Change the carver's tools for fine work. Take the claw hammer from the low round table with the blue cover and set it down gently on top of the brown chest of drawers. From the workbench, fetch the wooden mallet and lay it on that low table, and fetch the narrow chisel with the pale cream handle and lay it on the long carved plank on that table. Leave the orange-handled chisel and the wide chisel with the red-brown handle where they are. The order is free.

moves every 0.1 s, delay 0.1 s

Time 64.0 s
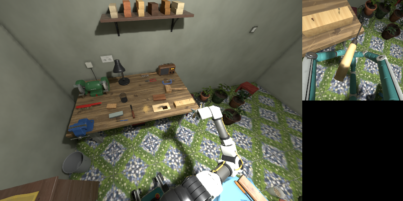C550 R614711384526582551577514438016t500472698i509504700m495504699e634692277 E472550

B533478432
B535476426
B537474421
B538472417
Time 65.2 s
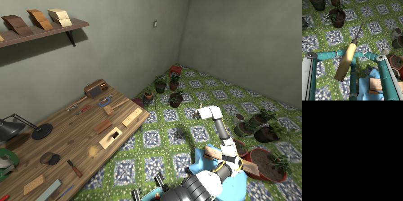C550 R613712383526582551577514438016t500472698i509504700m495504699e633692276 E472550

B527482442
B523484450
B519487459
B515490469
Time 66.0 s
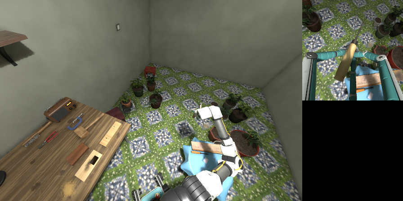C550 R612712383526582551577514438016t500472698i509504700m495504699e632692276 E472550

B510505481
B516507470
B522509459
B527511450
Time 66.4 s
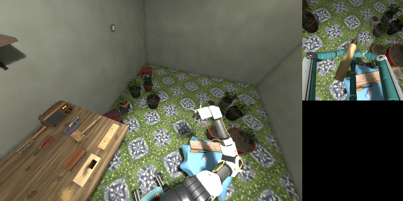C550 R612711383526582551577514438016t500472698i509504700m495504699e632692276 E472550

R500499499 B532513441
B536514434
B539515428
B541516423
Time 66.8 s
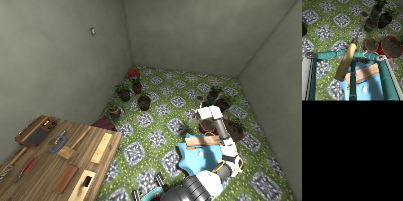C550 R612711383526582551577514438016t500472698i509504700m495504699e632692276 E472550

B544516419
B546517416
B546517415
B545517415
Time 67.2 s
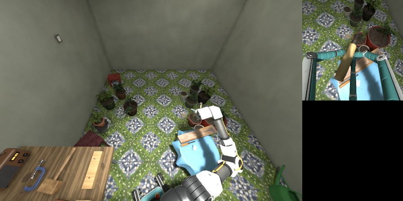C550 R613711383526582551578514438016t500472698i509504700m495504699e633692276 E472550

B545516416
B543516419
B541516424
B538515430
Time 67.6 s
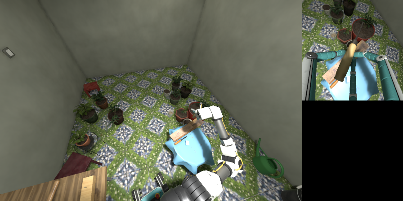C550 R613711383526582551578514438016t500472698i509504700m495504699e633692276 E472550

B535513436
B530512443
B525510452
B520509461
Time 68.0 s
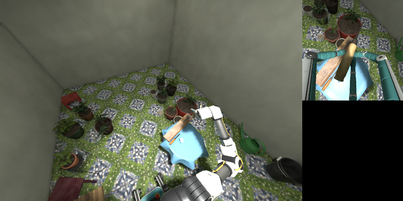C550 R613711383526582551578514438016t500472698i509504700m495504699e633692276 E472550

B515506471
B510504482
hold
hold
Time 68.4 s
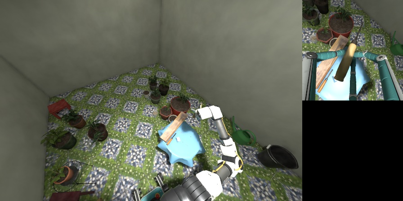C550 R613711383526582551577514438016t500472698i509504700m495504699e633692276 E472550

hold
hold
hold
R495507500
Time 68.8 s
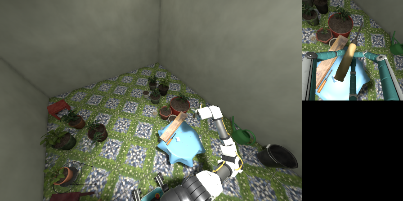C550 R613712383526582551577514438016t500472698i509504700m495504699e633692276 E472550

R491518501
R484534503
R479546505
R475555507
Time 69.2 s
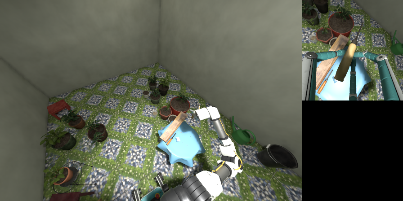C550 R611717384526582551577514438016t500472698i509504700m495504699e632693276 E472550

R473560508e492516501
R472563508e489519503
R471564507
R471564507
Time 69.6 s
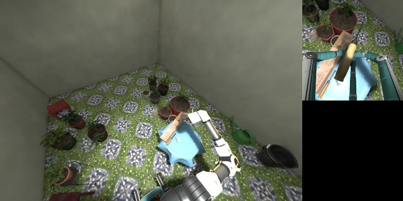C550 R602736387527582550577513438016t500472698i509504700m495504699e630697276 E472550

R471564508
R471564508e476531508
R471564508501500500500
R470563508
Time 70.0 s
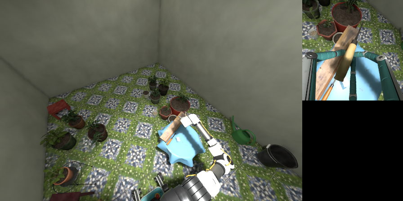C550 R593758390527582550577513438016t500472698i509504700m495504699e625705279 E472550

R471563508e474525511
R472563508500500500500e474521513
R474564507e476515516
R477566505e477512516
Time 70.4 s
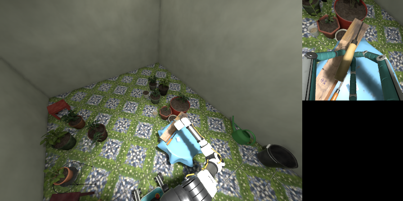C550 R584780393527582551577513438016t500472698i509504700m495504699e616714282 E472550

R481566504e477512514
R487563503e479511513
R492557501e480510511
R496545500e484509508
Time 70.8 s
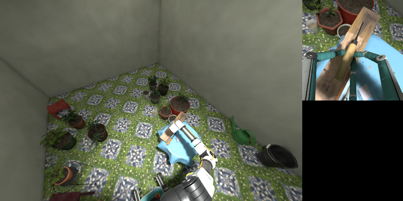C550 R578802395527582550577513437016t500472698i509504700m495504699e608719287 E472550

R499532499
R500521499
R500515498
R500511499e494502503
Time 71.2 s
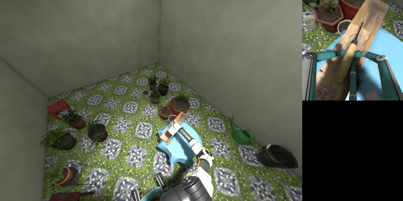C550 R577815395527582550577513438016t500472698i509504700m495504699e604721288 E472550

R500509499e495500505
hold
Ri497502499m490501503
Ri495503499m485501504
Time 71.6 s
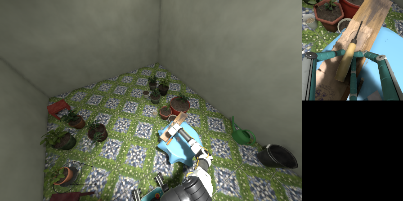C550 R577819395527582551577513438015t500472698i509503700m499504697e603722290 E472550

Ri494503498m484499504
Ri494500497m484499504
Ri497498498
Ri500497500
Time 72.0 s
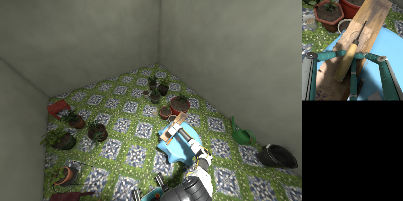C550 R577818396527582551577513438016t500474698i506508699m496505698e603721290 E472550

R500504497i501497501m485498504
hold
Ri500495500
Ri500493499
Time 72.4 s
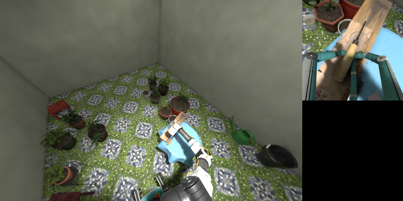C550 R577818396527582551577513438016t500473698i508507700m496505698e603721291 E472550

Ri500492498
Ri499491498
Ri499490497
Rt500496500i498490497
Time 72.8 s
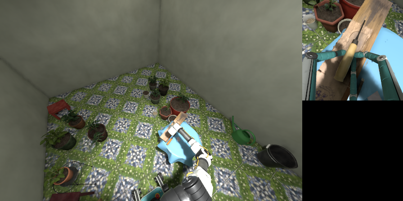C550 R577818396527582551577513438016t500473698i508505700m497505698e603721291 E472550

Rt500487502i497490497
Rt500487502i495492498m484499504
Rt500487502i494499499m484499504
Rt500490500i496508501
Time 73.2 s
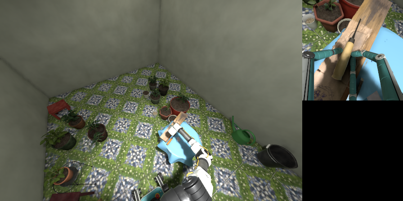C550 R577819396527582551577513438022t500460700i507496698m496503698e603721291 E472550

Rt500494499i501509502
Rt500497498i502507501
Rt500499499
Ri501500500
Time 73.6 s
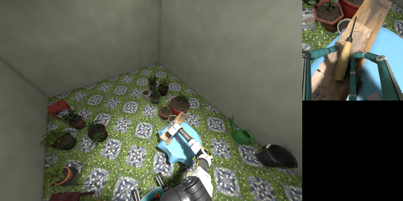C550 R577819396527582551577513438029t500450699i507504700m496503698e603721291 E472550

Rt500501500
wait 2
R497498496i499500500m482501505
R496492494m480502506
R494482492m479502506
R494472490m482506505
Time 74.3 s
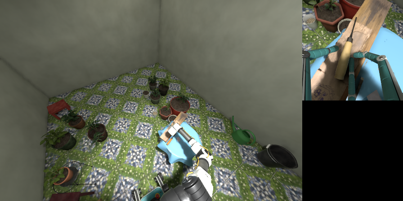C550 R577817395527582551577513438033t500451699i507504700m489501700e604721290 E472550

R493458489m492509503
R493444489t500499500m508505499
R495435490500498500500t500498500m514499496
R497430492499496500500t500497500m512495496
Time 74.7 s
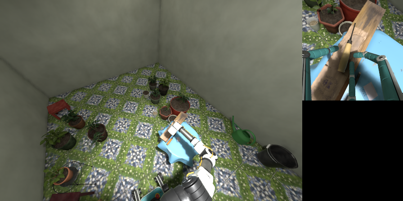C550 R574804391527582551577514438039t500450699i507504700m482509703e609716289 E472550

R499428495498493499500t500497501m507496498
R500428497497491499500
R501428498497489499500t500499500e524457506
R500428499497488499500
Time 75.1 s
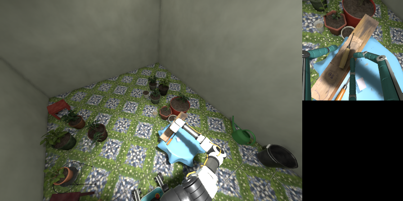C550 R574781390523583551582512444034t500447700i507504700m492505700e619703291 E472550

R497429498497487499500
R491430499497487499500
R478437497497486499500
R464445496497485499500
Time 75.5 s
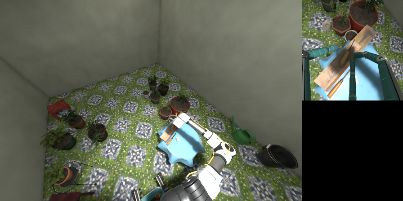C550 R572758390517584552589509456034t500447699i507504700m492505700e626688292 E472550

R450457494498484498500
R441465494498484498500
R437471494499484498500
R435473494499484499500
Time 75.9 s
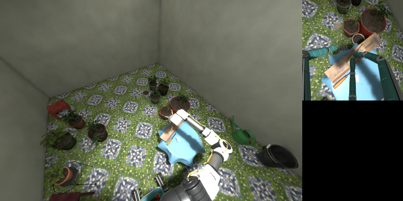C550 R556744388509585552596506472034t500447699i507504700m492505700e622687297 E472550

R435474493499483499500
R435473493499483499500
R435473493499483498500
R435473493500483498500e457514526
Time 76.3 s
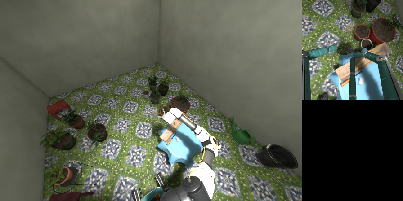C550 R534736386501586551599505491034t500447699i507504700m492505700e611695306 E472550

R435474493501482498500e456511524
R436474493501482499500e456508523
R436474493501483499500e455504523
R436474493501483499500e454501523
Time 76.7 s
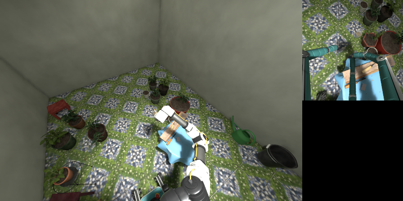C550 R512728385492586551599503511034t500447699i507504700m492505700e596699315 E472550

R435474493502483499500e457492524
R435473493502483499500e460485524
R436473493502484499500
R436473493502484499500
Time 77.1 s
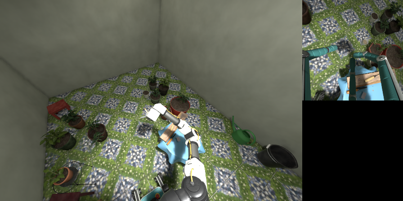C550 R491719383484585550595501530034t500447699i507504700m492505700e581697322 E472550

R436474493503485499500
R435474493503485499500
R435474493503486499500
R435474493503486500500e449488508
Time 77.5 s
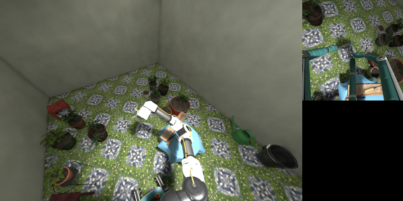C550 R469711381477584549589498546034t500447699i507504700m492505700e566692329 E472550

R435474493503487500500e453481508
R436474493503488500500e456475508
R440475493503490500500
R446478494503491500500
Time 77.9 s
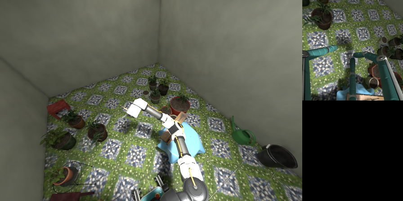C550 R448703379470583547581496558034t500447699i507504700m492505700e549686332 E472550

R458482495
R470487496502495500500
R483493497
hold
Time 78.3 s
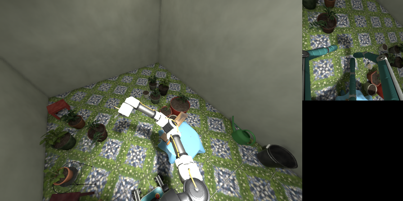C550 R435697378467582547577494564034t500447699i507504700m492505700e538679333 E472550

hold
hold
hold
Rt500482500i511506500m489507500
Ri512507500
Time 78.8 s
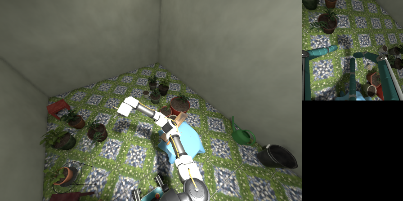C550 R433697378467582547576494564036t500446699i508505700m492505700e536678333 E472550

Rt500484500i513507500m488507500
Rt500489500i514508500m486508500
Rt500490500i514508500m486508500
Rt500491500i513508500m487507500
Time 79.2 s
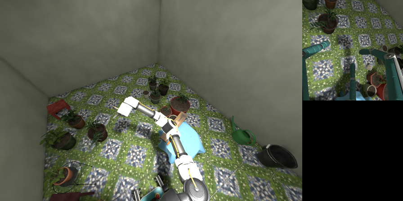C550 R433697378467582547576494564080t500422700i526515700m473516700e536678333 E472550

hold
hold
hold
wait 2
B496498506
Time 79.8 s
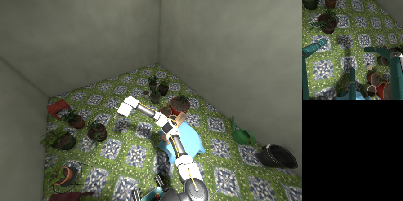C550 R433697377467582547576494564099t500415700i536521700m464521700e536678333 E472550

B489495518
B481491531
R501497498 B474487544
B468484555
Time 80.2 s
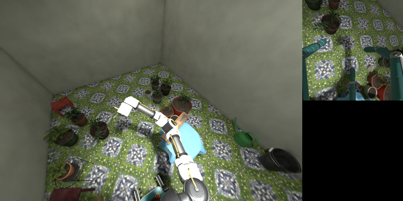C550 R434697377467582547576494564099t500415700i536521700m464521700e537678333 E472550

B462481564
B458479571
B455477577
B453476580
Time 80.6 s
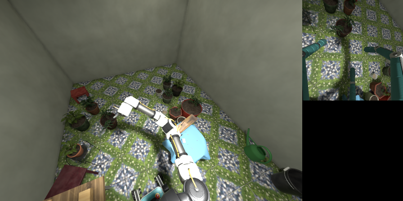C550 R434697378467582547576494564099t500415700i536521700m464521700e538678333 E472550

B453475581
B454476580
B456477576
B459479569
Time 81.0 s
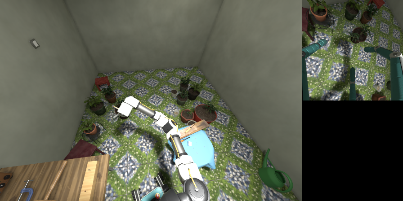C550 R434697378467582547576494564099t500415700i536521700m464521700e537678333 E472550

B464482561
B471485551
B477489539
B484493527
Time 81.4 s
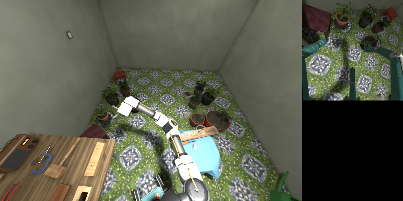C550 R434697378467582547576494564099t500415700i536521700m464521700e536678333 E472550

B492497514
B497501509
B496507516
B492514531
